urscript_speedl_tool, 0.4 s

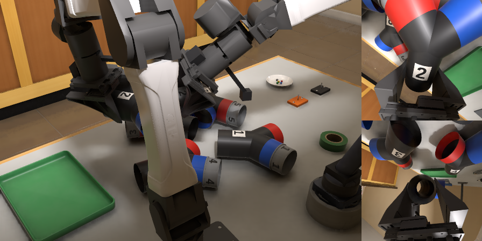R 1 418 743, -76 65 -4, 30 29 -91, 59. L -122 425 733, 18 98 13, -37 19 -91, 61. Camera 545, 0 53 85, 100 0 0

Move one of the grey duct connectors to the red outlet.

speedl(in_tool([-0.008, 0.002, 0.007, -0.23, -0.01, 0.26]), a=5) # right
rq_move(90) # right
speedl(in_tool([-0.002, 0.003, 0.001, -0.02, -0.01, -0.02]), a=5) # left
rq_move(83) # left
